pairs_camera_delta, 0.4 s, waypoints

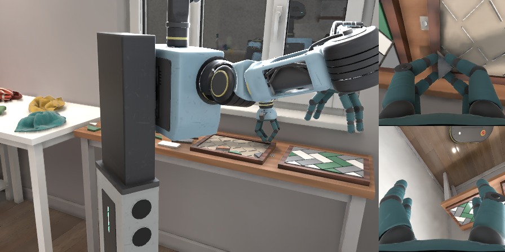R 381 -14 906, -3 96 28, -54 -25 81, 112, tips 19 -66 131, 19 66 131, -19 66 131, -19 -66 131. L 338 51 1467, 10 97 22, -89 -1 45, 9, tips 19 12 130, 19 -13 130, -19 -13 130, -19 11 130. Base. Camera 506, 3 -96 -28

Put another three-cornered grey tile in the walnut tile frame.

R: position x=+0 y=+0 z=+0 rotation rx=+0.0 ry=+0.0 rz=-0.1 thumb thumb_x=+0 thumb_y=+0 thumb_z=+0 index index_x=+0 index_y=+0 index_z=+0 middle middle_x=+0 middle_y=+0 middle_z=+0 ring ring_x=+0 ring_y=+0 ring_z=+0 | L: position x=+0 y=+4 z=+1 rotation rx=+0.0 ry=+0.1 rz=+0.1 grip=-9 thumb thumb_x=+0 thumb_y=-7 thumb_z=-3 index index_x=+0 index_y=+11 index_z=-5 middle middle_x=+0 middle_y=+12 middle_z=-5 ring ring_x=+0 ring_y=-11 ring_z=-5 | base forward=+0 left=+0 turn_left=+0.0
